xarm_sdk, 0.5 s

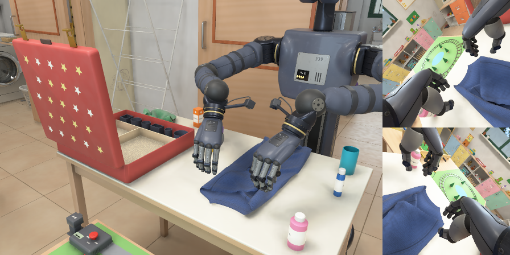R 698 -51 80, 0 0 -100, 90 43 0, 31, tips 15 24 125, 21 70 126, 4 70 125, -13 71 122, -27 73 109. L 705 117 99, 0 0 -100, -92 39 0, 31, tips 15 -24 124, 21 -70 126, 4 -70 125, -13 -71 121, -28 -73 109. Base. Camera 1358 400 533, -72 -58 -38, -63 78 0
right.set_servo_cartesian([698.1, -50.7, 79.6, 180.0, 0.1, 115.4])
right.set_gripper_position(278)
right.move_thumb(15.1, 23.5, 124.6)
right.move_index(21.1, 70.0, 125.7)
right.move_middle(4.2, 69.9, 125.3)
right.move_ring(-12.9, 70.8, 121.5)
right.move_little(-27.2, 72.6, 109.0)
left.set_servo_cartesian([705.2, 117.4, 99.0, 179.9, 0.3, -113.2])
left.set_gripper_position(274)
left.move_thumb(14.8, -23.9, 124.3)
left.move_index(21.1, -69.8, 125.6)
left.move_middle(4.0, -69.7, 125.4)
left.move_ring(-12.5, -70.6, 121.5)
left.move_little(-27.8, -72.7, 109.2)
base.move(0.0, 0.0, 0.0)

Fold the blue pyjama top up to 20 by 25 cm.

right.set_servo_cartesian([705.0, -58.8, 57.3, 180.0, 0.1, 117.0])
right.set_gripper_position(275)
right.move_thumb(15.1, 23.7, 124.6)
right.move_index(21.3, 70.2, 125.9)
right.move_middle(4.2, 69.7, 125.2)
right.move_ring(-12.2, 70.5, 122.0)
right.move_little(-27.1, 72.7, 108.9)
left.set_servo_cartesian([715.3, 86.2, 67.8, 180.1, 0.2, -113.1])
left.set_gripper_position(271)
left.move_thumb(14.9, -24.1, 124.3)
left.move_index(21.1, -69.7, 125.9)
left.move_middle(4.1, -69.5, 125.3)
left.move_ring(-12.5, -70.9, 121.4)
left.move_little(-27.8, -72.9, 109.2)
